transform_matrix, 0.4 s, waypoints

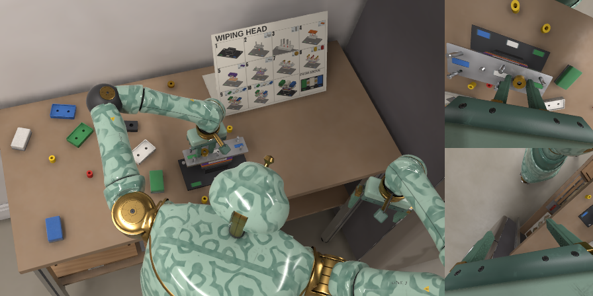R 300 -323 307, 0 0 -100, 0 100 0, 110. L 426 171 105, 0 0 -100, -66 75 1, 32. Base. Camera -357 3 1506, 50 7 -86, 30 -95 9
right matrix: -1.000 -0.002 0.000 0.300 -0.002 1.000 0.000 -0.323 0.000 0.000 -1.000 0.307; gripper: 0.110
left matrix: -0.755 -0.656 -0.004 0.426 -0.656 0.755 0.003 0.171 0.001 0.005 -1.000 0.105; gripper: 0.032
base: 0.000 0.000 0.000

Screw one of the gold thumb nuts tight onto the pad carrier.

right matrix: -1.000 -0.002 0.001 0.300 -0.002 1.000 0.000 -0.323 -0.001 0.000 -1.000 0.308
left matrix: -0.813 -0.582 -0.001 0.425 -0.582 0.813 0.001 0.171 0.001 0.001 -1.000 0.105; gripper: 0.004
base: 0.000 0.000 -0.001
